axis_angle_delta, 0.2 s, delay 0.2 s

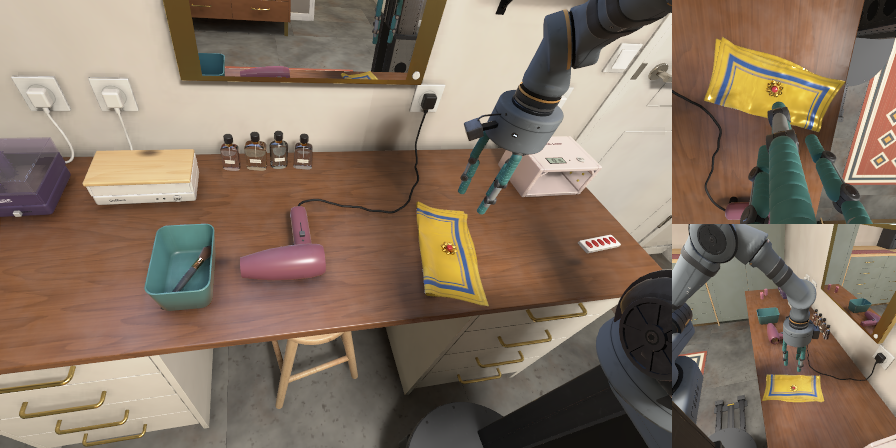R 128 -432 194, 0 -1 -100, -72 69 -1, 52. Base. Camera 552 8 645, -20 -64 -74, -98 18 11

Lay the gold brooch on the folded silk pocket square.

position: 0.1 0.1 0.5; rotation: -0.13 0.08 -0.99 1.2
base: 0.0 0.0 0.0
